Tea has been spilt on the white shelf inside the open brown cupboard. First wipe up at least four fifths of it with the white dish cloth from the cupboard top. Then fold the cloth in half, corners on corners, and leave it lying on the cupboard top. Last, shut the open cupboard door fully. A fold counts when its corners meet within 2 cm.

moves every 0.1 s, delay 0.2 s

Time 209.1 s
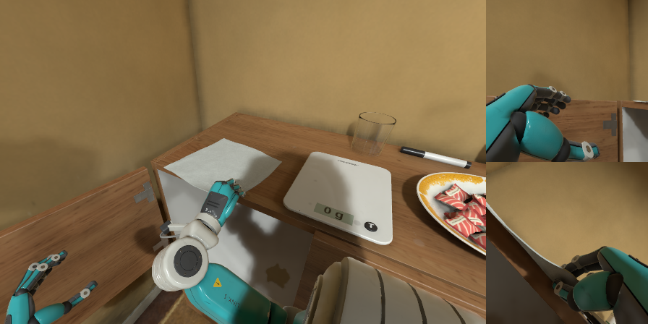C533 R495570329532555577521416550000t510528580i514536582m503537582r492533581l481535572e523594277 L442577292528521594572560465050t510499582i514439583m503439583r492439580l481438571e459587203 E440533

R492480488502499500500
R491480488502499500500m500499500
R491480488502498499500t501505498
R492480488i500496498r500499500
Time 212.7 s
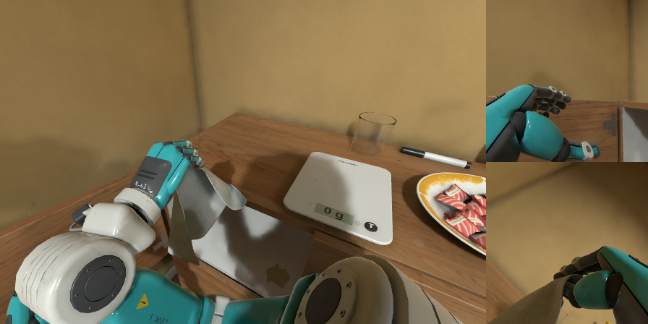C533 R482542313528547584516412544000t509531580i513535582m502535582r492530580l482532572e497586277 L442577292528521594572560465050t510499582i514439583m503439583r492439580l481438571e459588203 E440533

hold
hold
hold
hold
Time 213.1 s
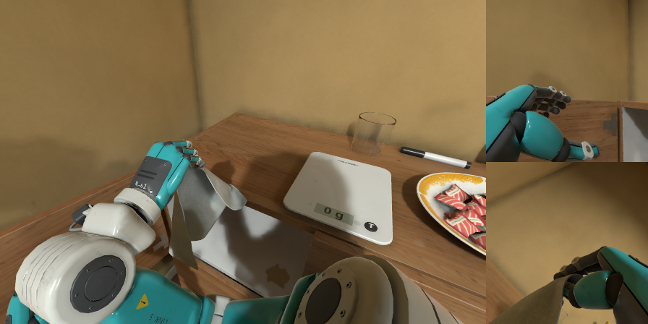C533 R482542313528547584516412544000t509531580i513535582m502535582r492530580l482532572e497586277 L442577292528521594572560465050t510499582i514439583m503439583r492439580l481438571e459588203 E440533

hold
hold
hold
hold
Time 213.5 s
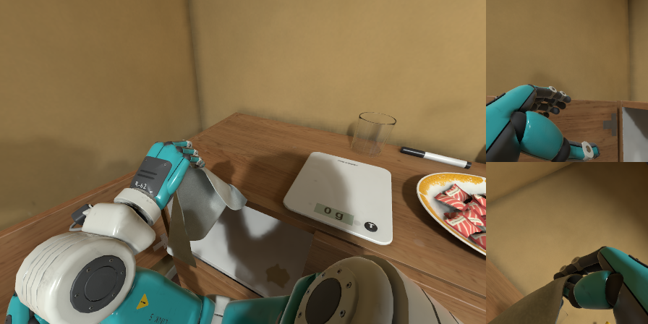C533 R482542313528547584516412544000t509531580i513535582m502535582r492530580l482532572e497586277 L442577292528521594572560465050t510499582i514439583m503439583r492439580l481438571e459588203 E440533

hold
hold
hold
hold
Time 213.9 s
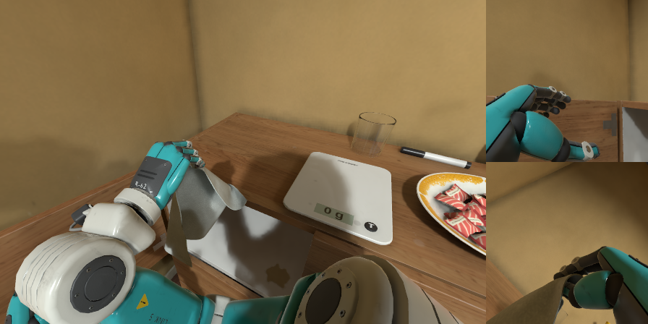C533 R482542313528547584516412544000t509531580i513535582m502535582r492530580l482532572e497586277 L442577292528521594572560465050t510499582i514439583m503439583r492439580l481438571e459588203 E440533

hold
hold
hold
hold
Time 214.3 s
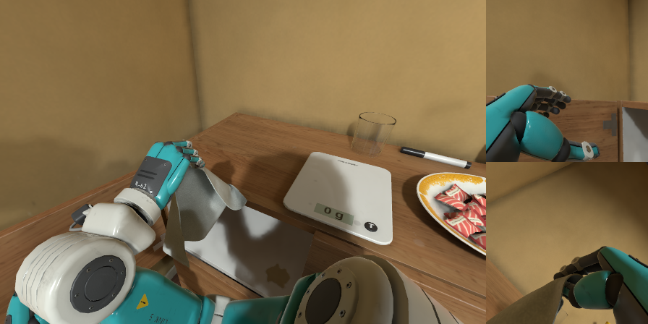C533 R482542313528547584516412544000t509531580i513535582m502535582r492530580l482532572e497586277 L442577292528521594572560465050t510499582i514439583m503439583r492439580l481438571e459588203 E440533

hold
hold
hold
hold
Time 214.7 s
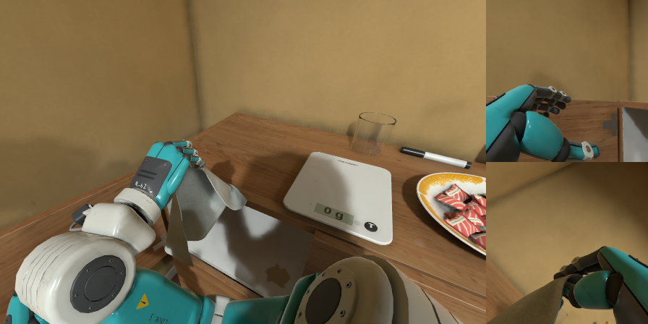C533 R482542313528547584516412544000t509531580i513535582m502535582r492530580l482532572e497586277 L442577292528521594572560465050t510499582i514439583m503439583r492439580l481438571e459588203 E440533

hold
hold
hold
hold
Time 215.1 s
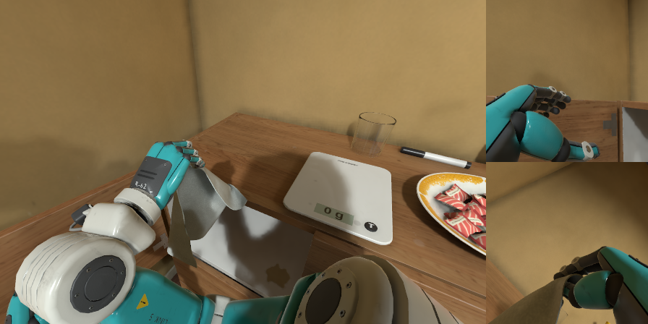C533 R482542313528547584516412544000t509531580i513535582m502535582r492530580l482532572e497586277 L442577292528521594572560465050t510499582i514439583m503439583r492439580l481438571e459588203 E440533

hold
L501500499500501498500
L505502498499502488500t500496500i500501500m500501500
L509504498498503476500t500490500i500504500m500503500
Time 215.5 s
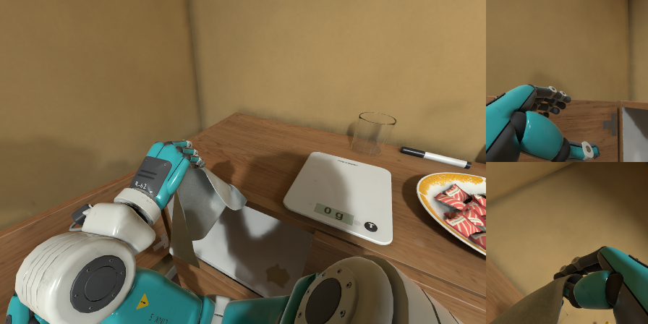C533 R482542313528547584516412544000t509531580i513535582m502535582r492530580l482532572e497586277 L442577292528521594572560465050t510499582i514439583m503439583r492439580l481438571e459588203 E440533

L511506497497503470500t500497500i500501500m500501500
L511507497497503469500t500503500r500501500
L511506497497504469500m500499500
L511506497497504468500l500501500
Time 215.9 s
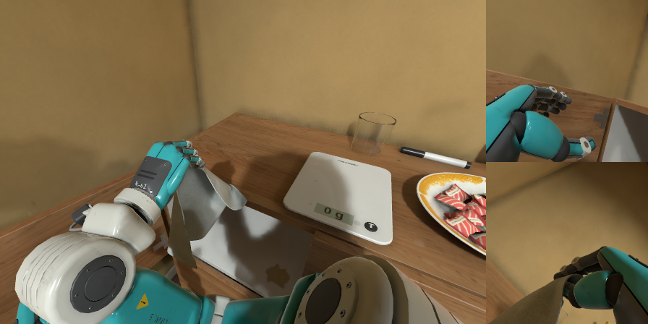C533 R482542313528547584516412544000t509531580i513535582m502535582r492530580l482532572e497586277 L445578292537513592585536461041t510493582i514441583m503441583r492439580l481438571e459588202 E440533

L511506497496504469500
L512506498496505469500t500499500
L513506498495506469500t500493500i500503500m500502500e492495498
L513506499494508470500t500501500i500499500m500501500r500501500e487493498
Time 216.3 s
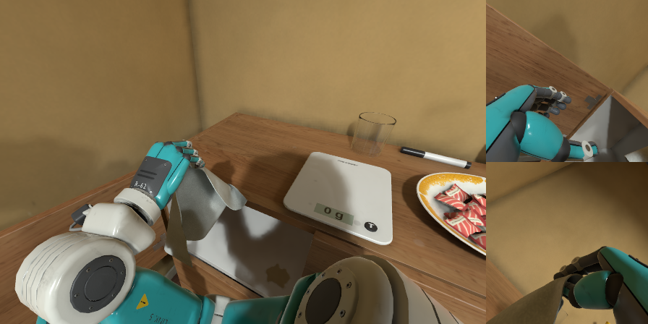C533 R482542313528547584516412544000t509531580i513535582m502535582r492530580l482532572e497586277 L450581291545497589589493455048t510498582i514440583m503440583r492439580l481439571e461589200 E440533

L513505499493509471500t500501500i500499500e484490500
L514505500493511471500i500499500e482487501
L515504500493513471500e477482504
L515504501492514472500t500501500i500499500l500501501e472475507
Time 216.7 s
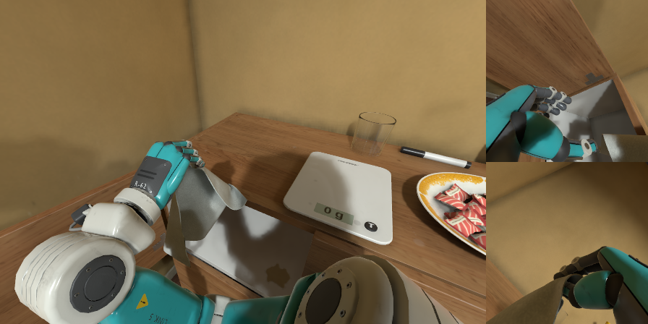C533 R482542313528547584516412544000t509531580i513535582m502535582r492530580l482532572e497586278 L455583291550482585571452449046t510497583i514440583m503441583r492440580l481439571e457587199 E440533

L513503501493512477500t500495500i500502500m500502500e472471509
L509503500494509482500t500501500i500499500m499500500e476471510
L508502500495507485500t500494500i500503500m500502500e491487508
L509501500495508484500t500502500i500501500m500499500r500501500e507507505
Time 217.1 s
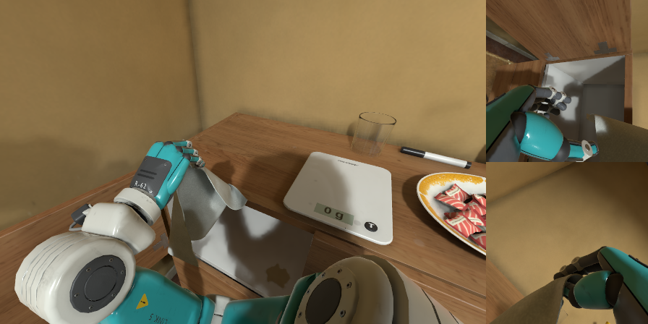C533 R482542313528547584516412544000t509531580i513535582m502535582r492530580l482532572e497586277 L461585291556469577535425444046t510497583i514440583m503442583r492440580l481439571e447578201 E440533

L515501500494512479500i500501500e517518506
L517502501493515473500t500501500i500499500m500499500
L518503501492516471500t500501500
L516503501493514473500
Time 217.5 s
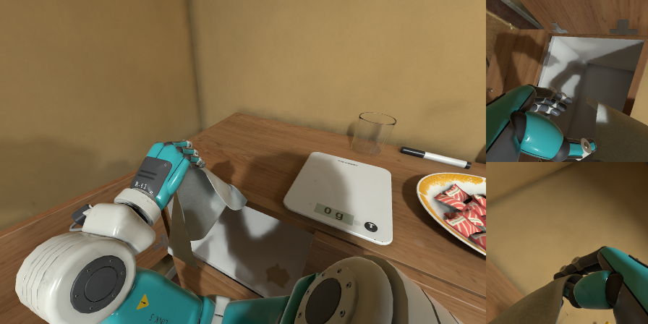C533 R482542313528547584516412544000t509531580i513535582m502535582r492530580l482532572e497586277 L465587292556461573507415448044t510496583i514442583m503442583r492441580l481440572e447578204 E440533

L509501500496509484500
hold
L501499499i500501500
hold
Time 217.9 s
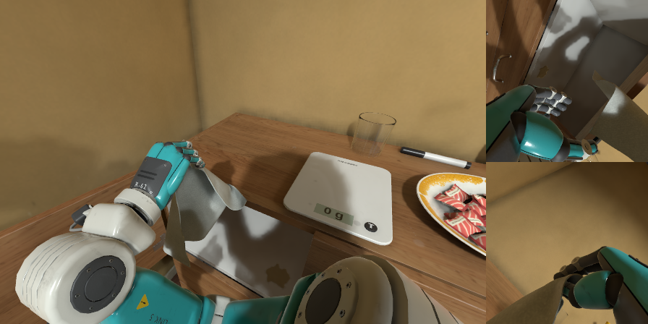C533 R482542313528547584516412544000t509531580i513535582m502535582r492530580l482532572e497587277 L470588292553447566467415458045t510496583i514441583m503441583r492441580l481440572e453582208 E440533

hold
hold
hold
hold
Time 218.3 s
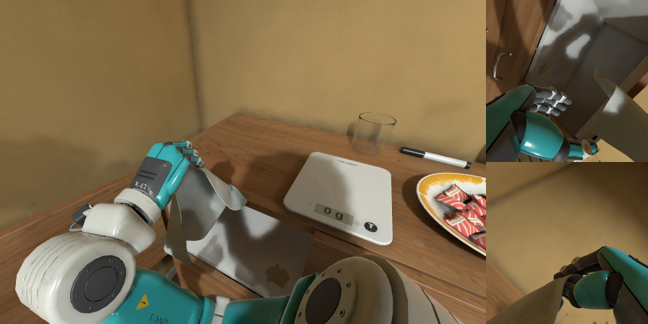C533 R482542313528547584516412544000t509531580i513535582m502535582r492530580l482532572e497587277 L470588292553447566467415458045t510496583i514442583m503441583r492441580l481440572e453582209 E440533

hold
hold
hold
hold
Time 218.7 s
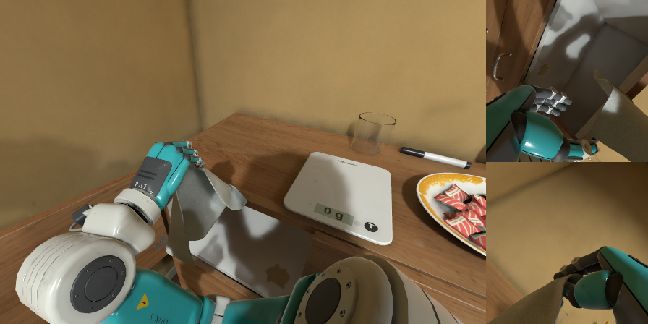C533 R482542313528547584516412544000t509531580i513535582m502535582r492530580l482532572e497587277 L470588292553447566467415458045t510496583i514442583m503441583r492441580l481440572e453582209 E440533

hold
hold
hold
L502499500500500499500t500502500m500501500r500501500l500501500
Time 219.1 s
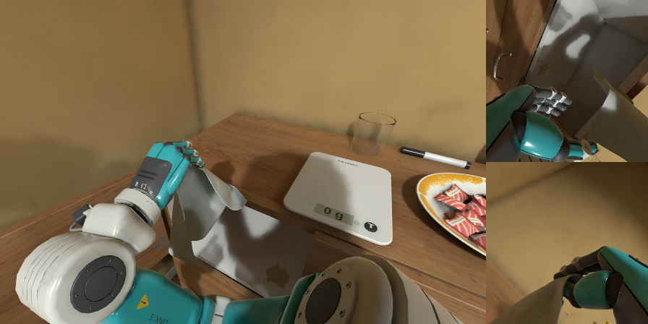C533 R482542313528547584516412544000t509531580i513535582m502535582r492530580l482532572e497587277 L470588292553447566467415458045t510496583i514442583m503441583r492441580l481440572e453582209 E440533

L505498504502499498500t500499500r500502500l500502500
L509495509504498496500t500493500i500503500m500502500r500504500l500503500
L510494512505498496500t500498500m500503500r500503500
L511494512506498496500t500499499i500503499m500504500r500503500l500503500
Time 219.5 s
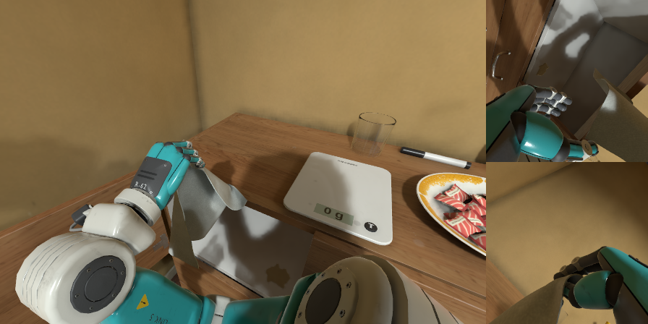C533 R482542313528547584516412544000t509531580i513535582m502535582r492530580l482532572e497587277 L471587293552445565466416457045t510497583i514442583m503442583r492442580l482441572e454583209 E440533

L510493511505499496500t500499499i500503499
L509492510503499497500i500503500m500504500r500503500l500503500
L508491508502499499500t500498500m500501500
L507491506t500492500i500505500m500503500r500504500l500503500
